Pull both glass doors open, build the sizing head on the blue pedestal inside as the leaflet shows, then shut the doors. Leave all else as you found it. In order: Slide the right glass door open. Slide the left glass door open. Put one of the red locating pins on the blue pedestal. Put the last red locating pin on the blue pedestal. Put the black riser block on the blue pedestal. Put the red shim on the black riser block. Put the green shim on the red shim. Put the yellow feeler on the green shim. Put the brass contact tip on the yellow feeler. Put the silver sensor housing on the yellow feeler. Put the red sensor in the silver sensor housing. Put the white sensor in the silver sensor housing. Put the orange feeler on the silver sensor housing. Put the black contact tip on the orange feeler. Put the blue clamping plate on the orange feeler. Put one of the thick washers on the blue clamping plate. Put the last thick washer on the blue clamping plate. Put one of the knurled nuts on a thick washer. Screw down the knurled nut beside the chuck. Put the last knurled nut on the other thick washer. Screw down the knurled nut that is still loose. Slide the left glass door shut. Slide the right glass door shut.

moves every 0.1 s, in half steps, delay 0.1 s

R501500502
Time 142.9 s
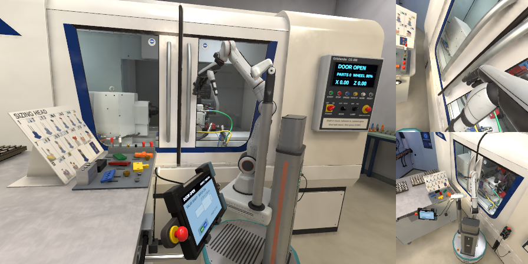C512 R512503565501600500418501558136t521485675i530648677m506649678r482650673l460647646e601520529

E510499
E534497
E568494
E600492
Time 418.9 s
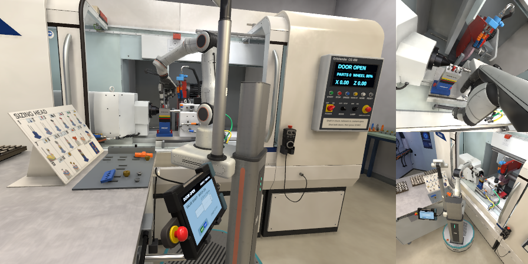C512 R438523616496600500525501597030t521531677i521603678m509562606r486557594l470556584e512441510

R493538378498532505500
R494536376496532506500
R494536376496532504500
R493538378496532504500
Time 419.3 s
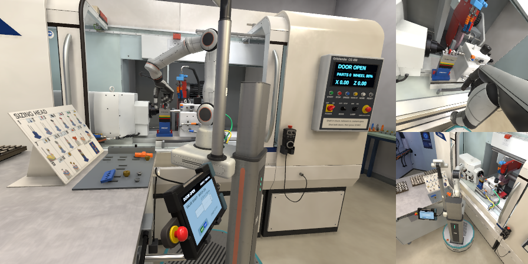C512 R437531587491600503550502587047t521520677i521613678m509562606r486557594l470556584e517440505

R493538378496532504500
R494538376496534506500
R494538376496534506500
R494538376496532504500
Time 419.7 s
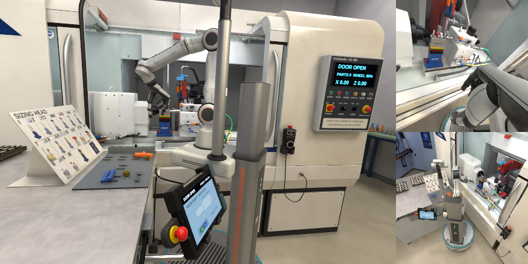C512 R435539561488599507570504572047t521520677i521613678m509562606r486557594l470556584e518440504

R492538377497532504500
R492538377498532505500
R492536377498532505500
R493536378497532504500
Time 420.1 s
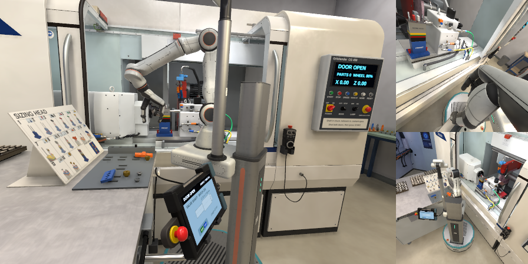C512 R433547535486598513585506552047t521520677i521613678m509562606r486557594l470556584e511441504

R493540378497530504500
R494544385498528505500
R498552401497522504500
R501558417495514503500
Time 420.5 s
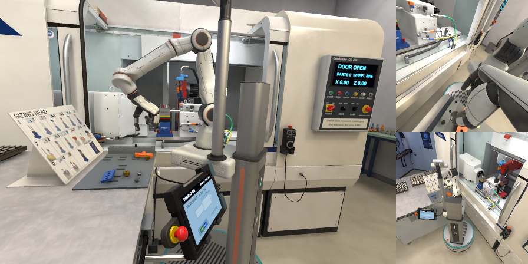C512 R432556509486597519595507531047t521520677i521613678m509562606r486557594l470556584e500442500

R505560437495508503500
R505552457
R505540473494500501500
R505528482
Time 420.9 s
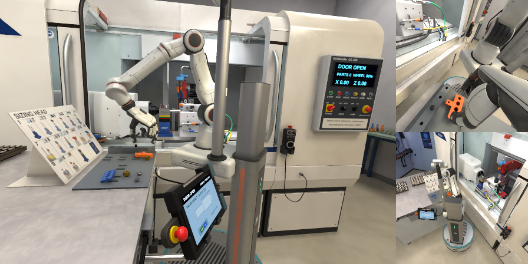C512 R432568495487597521597508524047t521520677i521613678m509562606r486557594l470556584e491445495

R503514492
hold
hold
hold
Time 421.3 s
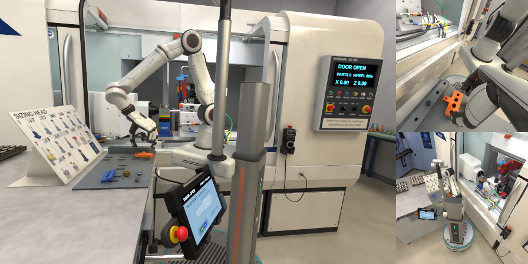C512 R433572493487597519597509524047t521520677i521613678m509562606r486557594l470556584e489446494

R501500502
hold
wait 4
R502500504
hold
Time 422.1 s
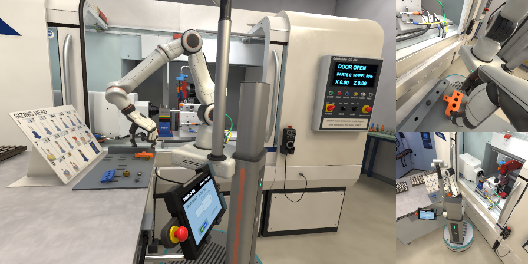C512 R433572493486597519597509524047t521520677i521613678m509562606r486557594l470556584e489446494

hold
hold
R501498502
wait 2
R502510508
R503522514
R503532514501500502500
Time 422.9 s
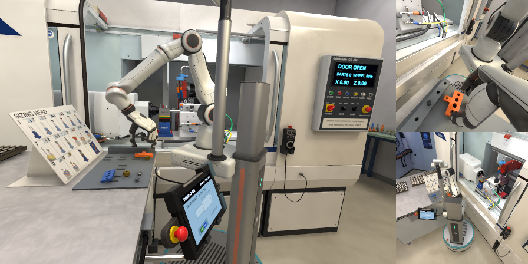C512 R433573493486597519597509524047t521520677i521613678m509562606r486557594l470556584e489446494

R502536513
R502530508
R501518502
hold
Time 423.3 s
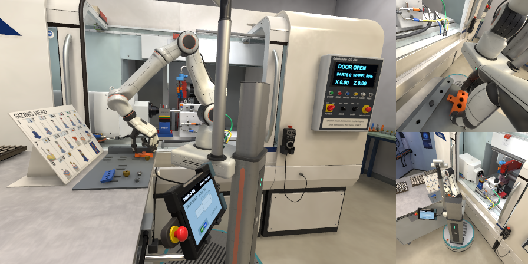C512 R433580496486597519597509524047t521520677i521613678m509562606r486557594l470556584e485448494

hold
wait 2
R501500502
hold
hold
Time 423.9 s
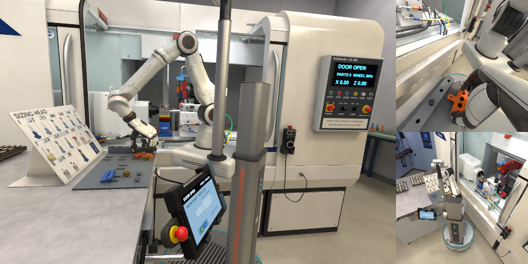C512 R433581496486597519597509524047t521520677i521613678m509562606r486557594l470556584e485448494

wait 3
Rt500509500i500495500
Rt500514500i500489500
Rt500514500i500488500
Rt500501500i500497500
Rt501508498i501492498m500500498r500500499l500500499
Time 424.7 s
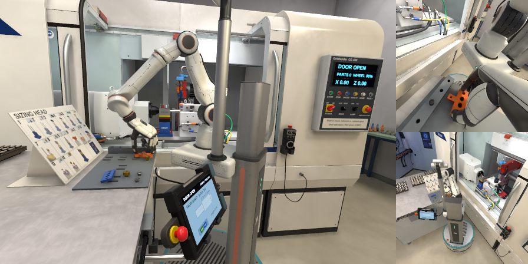C512 R433581496486597519597509524039t521525678i521610679m509562606r486557594l470556584e485448494

Rt501516496i502485497m500499495r500500496l500500496
Rt501522495i502479496l501501496
Rt501522496m500500495r500500496l501501496
Rm500500495r500500496l501501496
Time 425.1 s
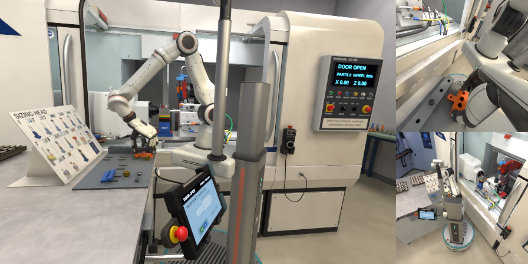C512 R433581496486597519597509524039t522525677i522610678m509561601r486557590l470556581e485448494

Rr500500496
R503498501m500500496r500501496l500501497
R504492503m500500496r499501496l500501497
R504482503
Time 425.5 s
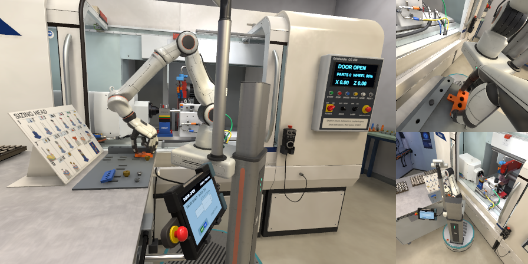C512 R433581496486597519597509524039t521525677i522610678m509561595r486558585l470557576e485448494

R504472503m500500496r499501496l500501497
R504468503
R504468503500502500500m500501497r500502498l500501498
R504472503
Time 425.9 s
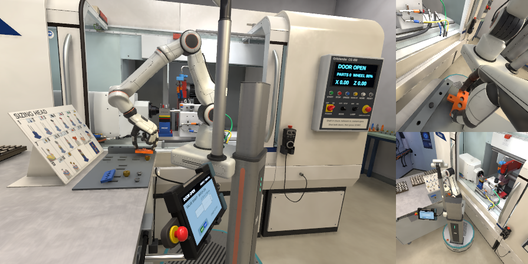C512 R433575496486597519597510524039t521525677i522610678m509562591r486558581l469559573e488446495

R504478503m500502499r500502499
R504486503
hold
hold
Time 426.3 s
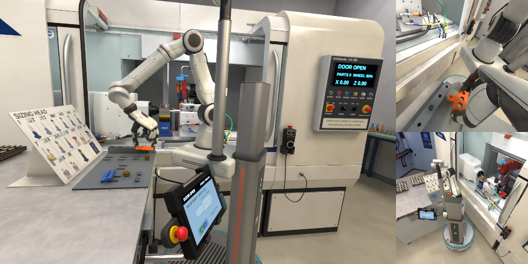C512 R434571496486597519597510524040t521525677i522610678m509564589r486560580l469559572e491445496

hold
hold
hold
R499498498500490500500
R495498494502478499500
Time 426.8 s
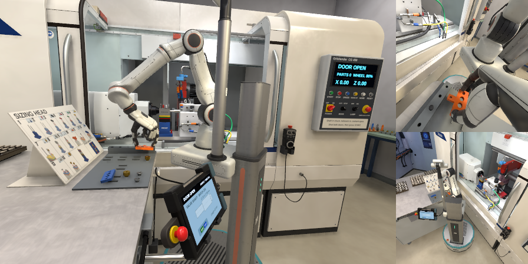C512 R433571496486597519597509524040t521525677i522610678m509564589r486560580l469559572e491445496

R493498490504466498500
R489498487505460497500
R489496487505456497500
R488496486505450497500
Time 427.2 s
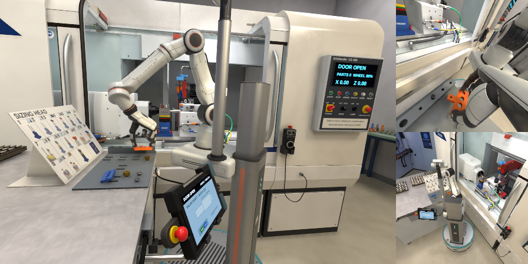C512 R431571494483597518589507545040t521525677i522610678m509564589r486560580l469559572e492445494

R488498484506448499500
R488498484507450501500
R486498485507450501500
R487500487507454501500
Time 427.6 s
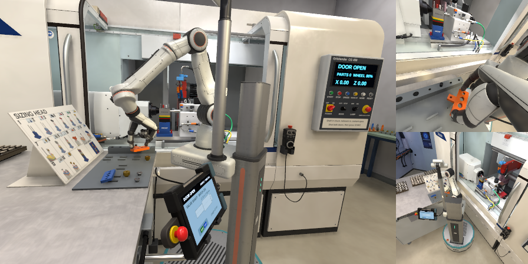C512 R428571490478596514562503578040t521525677i522610678m509564589r486560580l469559572e495445491

R489514487505456502500
R493528490503464501500
R496532496503480501500
R500530500501492502500
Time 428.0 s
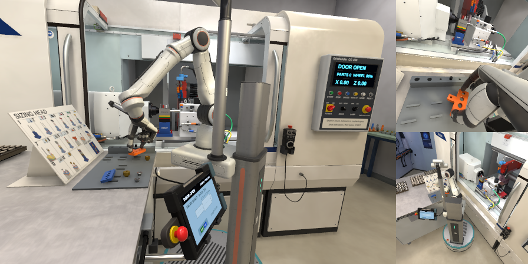C512 R425575487474596510536500593040t521525677i522610678m509564589r486560580l469559572e497444490

R501520502
R503512501
R503504501
hold
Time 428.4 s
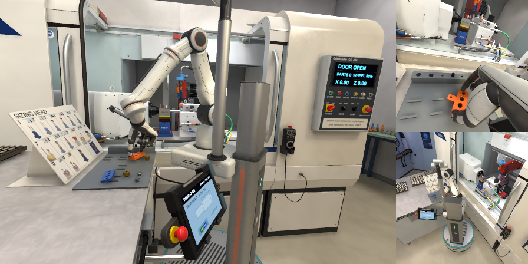C512 R425580487473596510535500594040t521525677i522610678m509564589r486560580l469559572e495445488

R501498502
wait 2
R501500502
R501502502
R501506502
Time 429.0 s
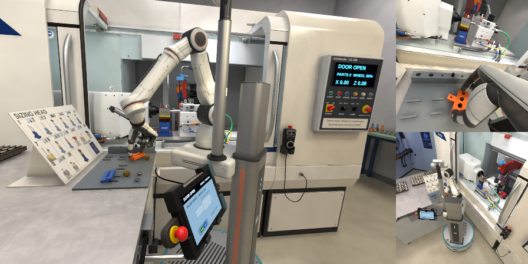C512 R425580487473596510535500594040t521525677i522610678m509564589r486560580l469559572e494445488

R501508502
R501498502
hold
hold
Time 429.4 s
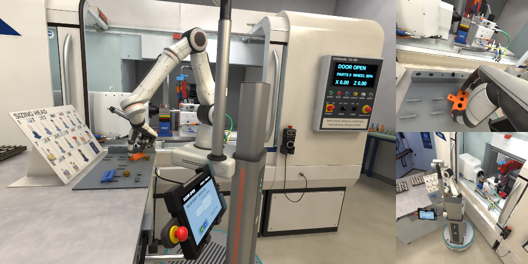C512 R425580487473596510535500594040t521525677i522610678m509564589r486560580l469559572e494445488

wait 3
R503500501
Rt501517498i501483498m500500502r500500501l501499502
Rt500506499i500493499m500499508r500498506l501499504
Rt500496500i500502500m500498514r500497511l500499507
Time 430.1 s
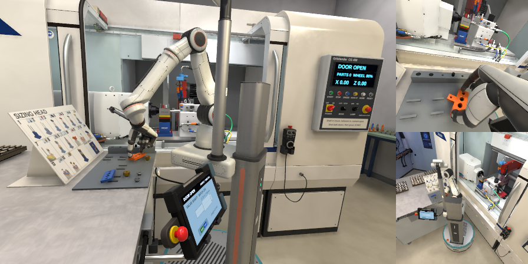C512 R425580487473596510535500594040t522525677i521610678m509564591r486560581l469559573e494445488

Rt500494500i500504500m500499512r500498506l501497509
Rt500494500i500505500m500500508r500500503l501498507
Rt500495500i500505500r500500503l501498504
Rl500500502
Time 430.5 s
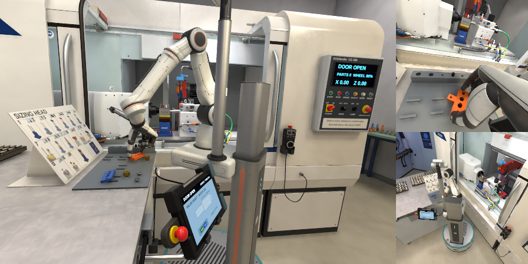C512 R425580487473596510535500594047t522520677i521613678m509562605r486558589l470556583e494445488

R501498502t499500500i500501500r500500503
R501492502t500501500i500499500r500500502
R501486502
R501478502
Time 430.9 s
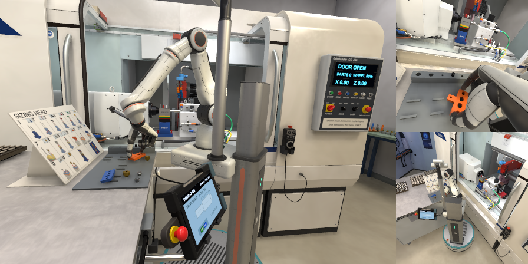C512 R425579487473596510535500594048t521519677i522614678m509562606r486557593l469556585e494445488

R501472502
R501474502
R501484502
R501492502
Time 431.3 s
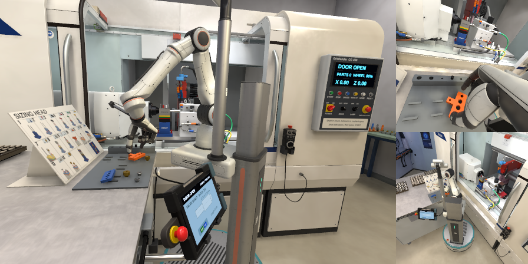C512 R425574487473596510535500594048t522519677i522614678m509562606r486557593l470556585e498444490

hold
hold
R497474508499500498500t500498500i500502500
R495458512t500493500i500507500
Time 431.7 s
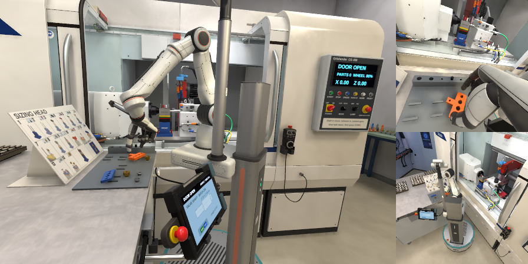C512 R425573487474596510535500594048t522519677i522614678m509562606r486557593l470556585e498444490

R508482503499502498500t500487500i500513500
R524520490499502498500t500488500i500511500
R525532488499500498500
R519526493
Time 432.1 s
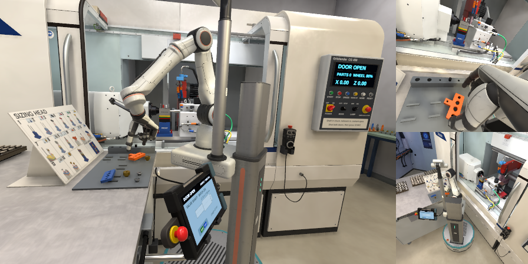C512 R427572487475596509535500594067t521506677i521627678m509562606r486557593l470556585e500443492

R508514498
hold
hold
hold
hold
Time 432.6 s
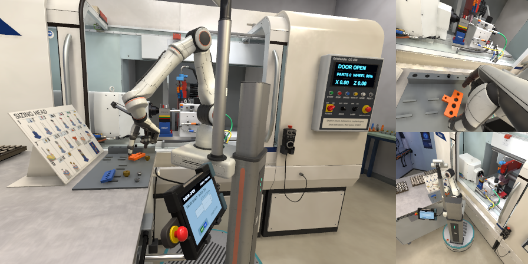C512 R428575486475597509535500594069t521505677i521627678m509562606r486557593l470556585e499444491

R496508502
R491520504
R487534506
R490538507
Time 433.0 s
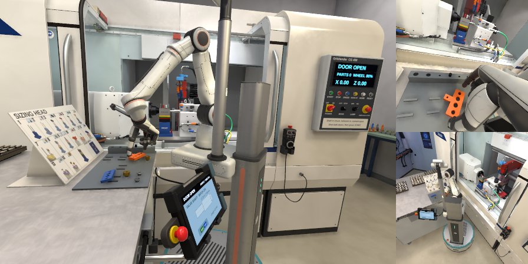C512 R427578486476597509535500594069t521505677i521627678m509562606r486557593l470556585e497444489

R496530504
R499516503498500501500
R503506501
hold
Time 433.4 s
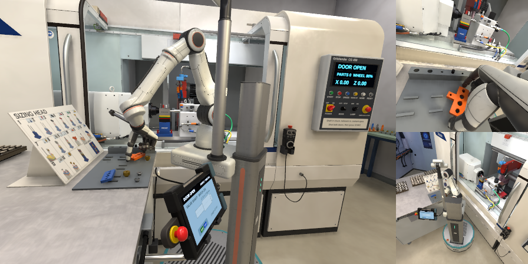C512 R426584487476597509535500594069t521505677i521628678m509562606r486557593l470556585e492446487

hold
R501498502
Rt500503500i500497500
Rt500509500i500491500
Rt500512500i500487500
Rt500511500i500488500
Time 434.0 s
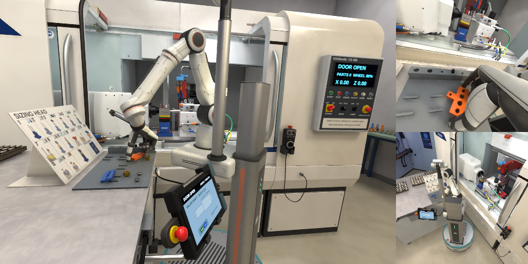C512 R426584487475597509535501594063t521508677i521624678m509562606r486557593l470556585e492446487

Rt500501500i500498500
Rt501508500i501491500m500500496r500500498l501500498
Rt500515499i501485499m500499495r500500496l501501496
Rt500518499i501483499r500500496
Rt500519499i501481499m500500495r500500496l501501496
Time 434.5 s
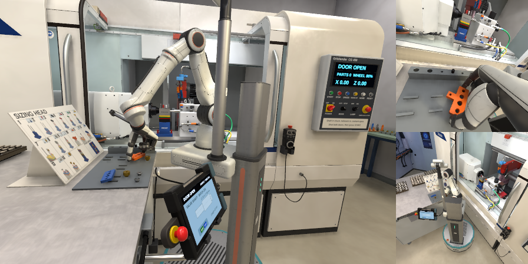C512 R426584487475597509535501594057t522512677i521619678m509562602r486557591l470556582e492446487

Rt501519499m500500495r500500496l501501497
R501498502m500500496r500501496l501501497
R501494502m500500496r500501496l500501497
R501488502m500500496r499501496l500500497
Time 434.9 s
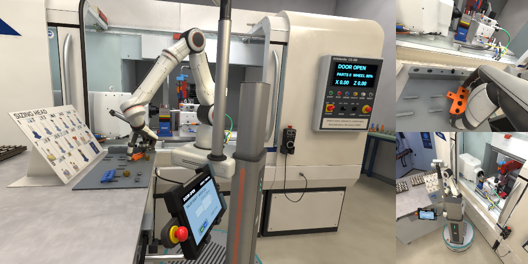C512 R426584487475597509535501594056t521513677i521618678m509561597r486558586l470557578e492446487

R501476502m500500496r499501496l500501497
R501468502m500501496r499501497l500501497
R503466501
R503470501m500502498r500502498l500501498
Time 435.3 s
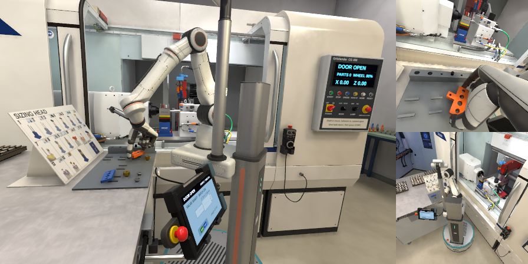C512 R426580487475597508535501594056t521513677i521618678m509562591r486559581l469559574e495445489

R501476502
R501482502
R501490502
R501496502
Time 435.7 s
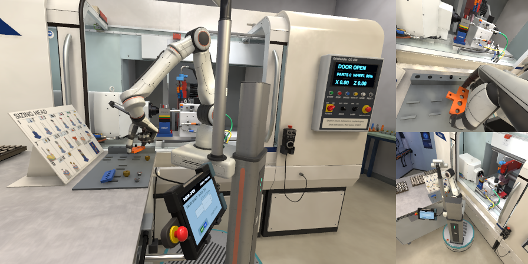C512 R426574487475597508535501594057t521513677i521618678m509564589r486560580l469560572e499444491

hold
hold
hold
R502478504
R502458508500502500500
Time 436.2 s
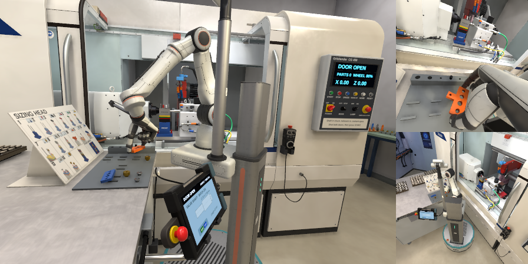C512 R426574487476597509535501594057t521513677i521618678m509564589r486560580l469560572e499444491

R505440529500508500500
R507436555500512500500
R508438588500520500500
R510444614503526501500
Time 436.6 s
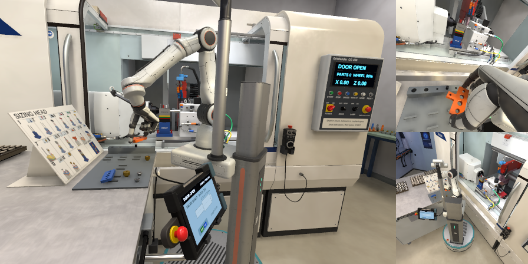C512 R427561495476597509541501591057t521513677i521618678m509564589r486560579l469560572e506442497

R511452626503528501500
R512454632503530501500
R511456631504532498500
R510454632504532498500
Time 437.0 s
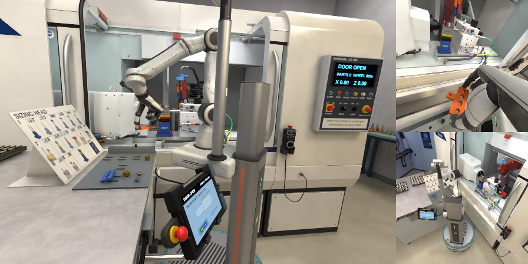C512 R429551522478597513559502581057t521513677i521618678m509564589r486560579l469560572e516440503

R511456631504530500500
R513454634506530499500
R512454632506532499500
R510454632504530500500
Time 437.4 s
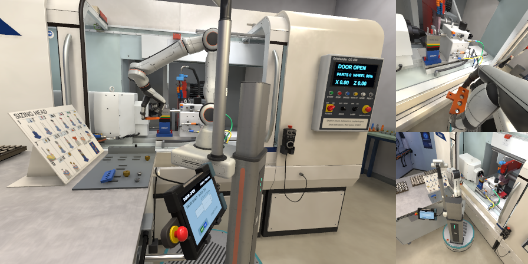C512 R431541550482597517575502566057t521513677i521618678m509564589r486560579l469560572e517440504

R509456632504530500500
R511454631506530499500
R511456631505530497500
R511456631504530498500
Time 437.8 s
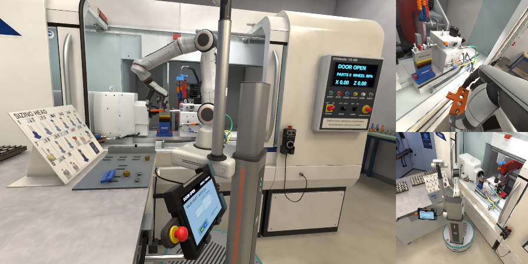C512 R433531578487597521588502548057t521513677i521618678m509564589r486560579l469560572e509441508

R509456632504530500500
R510456629504530500500
R511458631504528500500
R510466627504524500500
